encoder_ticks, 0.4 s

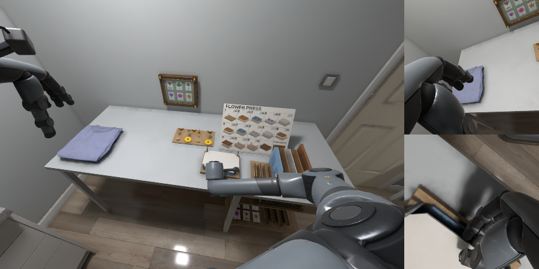R joints 24 50 -67 97 17 -68 -81, 527 -297 58, 74 -50 -45, -40 21 -89, 13, tips 17 32 124, 25 61 124, 6 62 124, -13 41 66. L joints 67 74 -29 132 78 -101 67, 497 162 577, 0 0 -100, -100 0 0, 96, tips 17 13 122, 29 -106 123, 6 -107 125, -18 -107 121. Torso joints 814. Base. Head -22 43. Camera 127 -31 773, 67 -27 -69, -37 -93 0
2324,2622,1285,3157,2244,1272,1128,13,17,32,124,25,61,124,6,62,124,-13,41,66,2815,2886,1718,3548,2939,901,2816,96,17,13,122,29,-106,123,6,-107,125,-18,-107,121,814,0,0,2048,1799,2542

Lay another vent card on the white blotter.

2310,2651,1293,3243,2239,1219,1145,13,17,32,124,25,61,124,6,62,124,-13,41,67,2814,2886,1718,3548,2939,901,2816,96,17,13,122,29,-106,123,6,-107,125,-18,-107,121,814,0,0,2048,1799,2542
